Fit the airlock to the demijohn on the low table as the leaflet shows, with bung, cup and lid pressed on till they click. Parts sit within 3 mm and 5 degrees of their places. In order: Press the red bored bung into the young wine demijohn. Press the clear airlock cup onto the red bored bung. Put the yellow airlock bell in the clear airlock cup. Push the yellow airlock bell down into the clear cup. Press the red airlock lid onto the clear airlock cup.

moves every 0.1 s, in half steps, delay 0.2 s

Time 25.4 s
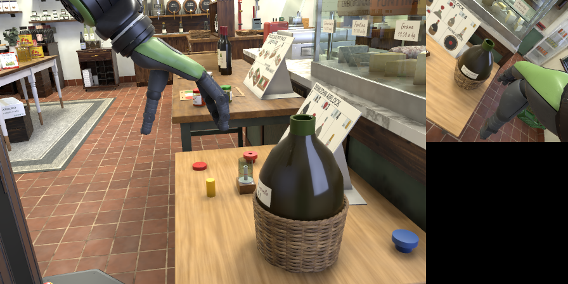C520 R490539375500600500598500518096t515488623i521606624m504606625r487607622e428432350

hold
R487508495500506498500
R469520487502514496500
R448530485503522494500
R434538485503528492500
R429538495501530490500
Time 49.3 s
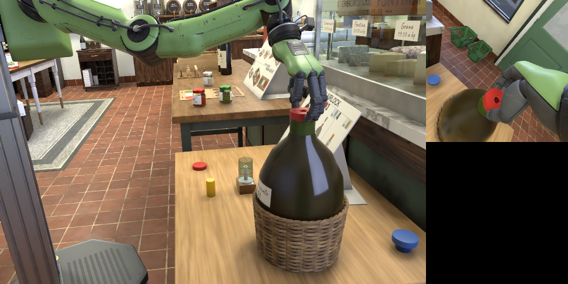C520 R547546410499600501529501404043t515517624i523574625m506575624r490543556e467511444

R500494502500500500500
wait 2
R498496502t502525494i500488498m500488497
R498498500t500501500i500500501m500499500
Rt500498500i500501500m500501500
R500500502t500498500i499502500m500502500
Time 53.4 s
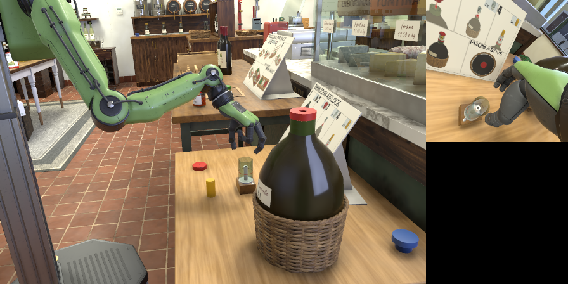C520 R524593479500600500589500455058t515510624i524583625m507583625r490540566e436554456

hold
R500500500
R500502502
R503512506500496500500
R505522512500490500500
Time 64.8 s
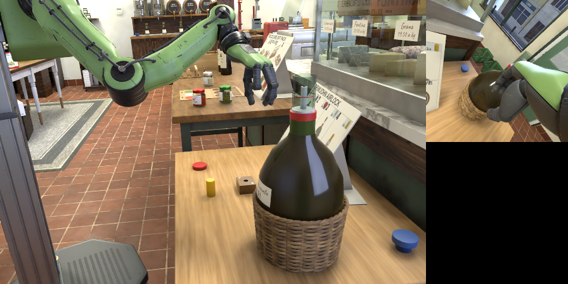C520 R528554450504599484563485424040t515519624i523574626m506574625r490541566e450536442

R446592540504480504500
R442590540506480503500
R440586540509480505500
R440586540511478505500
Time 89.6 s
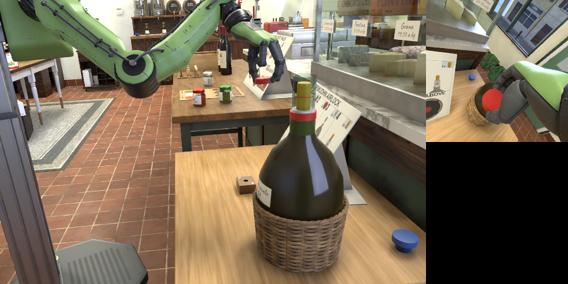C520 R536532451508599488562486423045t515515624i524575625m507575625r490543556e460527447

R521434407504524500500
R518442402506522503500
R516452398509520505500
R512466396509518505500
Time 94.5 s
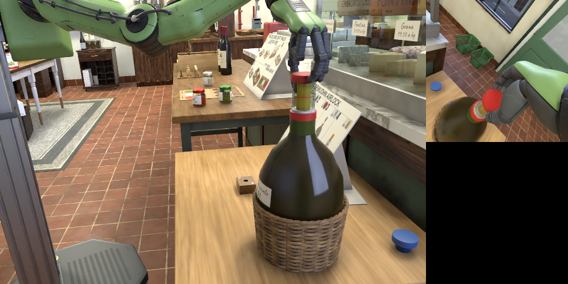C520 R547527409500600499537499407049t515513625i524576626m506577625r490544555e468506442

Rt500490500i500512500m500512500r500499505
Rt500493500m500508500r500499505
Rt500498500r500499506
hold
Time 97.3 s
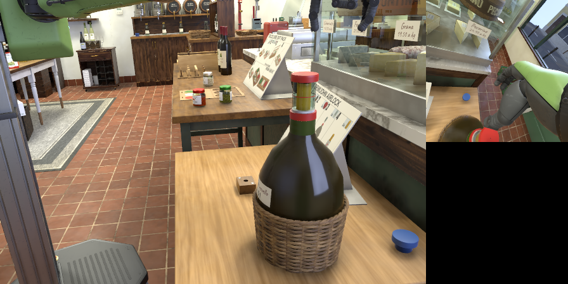C520 R563506416500600500589500454070t515504624i524589626m506589625r490540566e476480450

done
